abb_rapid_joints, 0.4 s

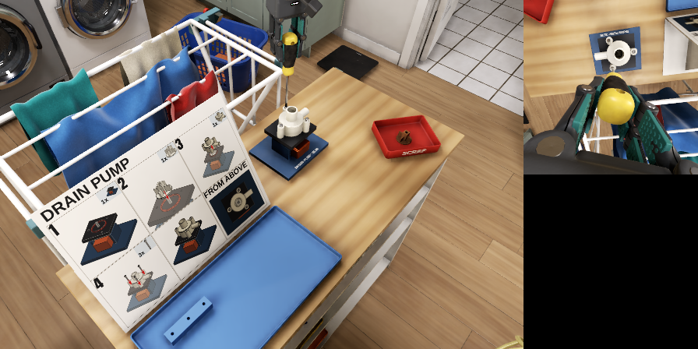R joints 111 40 54 86 108 70 -111, 847 -285 287, 1 -1 -100, 51 86 -1, 31. Torso joints 814. Camera 418 387 817, 37 -51 -78, -80 -60 0
MoveAbsJ [110.8,40.2,54.3,86.2,107.6,70.3,-111.4], vmax, fine, tool0;
g_MoveTo 30.5;
Set_torso [813.6];

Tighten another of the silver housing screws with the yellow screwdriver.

MoveAbsJ [114.8,38.9,47.2,87.6,112.0,66.0,-78.7], vmax, fine, tool0;
g_MoveTo 22.0;
Set_torso [812.5];
